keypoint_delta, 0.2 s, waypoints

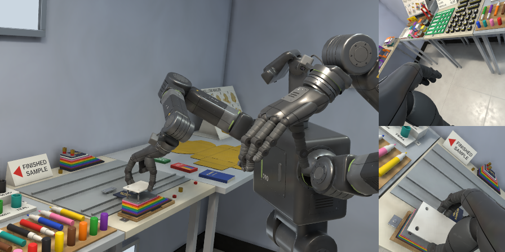R -105 460 1373, -2 100 -2, -87 0 49, 53, tips 14 12 124, 24 80 125, 6 80 125, -10 43 56, -22 42 51. L 169 202 792, 0 100 0, 95 0 31, 96, tips 15 12 123, 21 -106 124, 4 -106 125, -13 -107 122, -28 -104 102. Base. Camera 556, 2 19 98, 100 -10 0

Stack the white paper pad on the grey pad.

R500503500487500507513500492t501514498i500493499m500494499r500500500l501499500 L500500500500500501500499501 B500500500
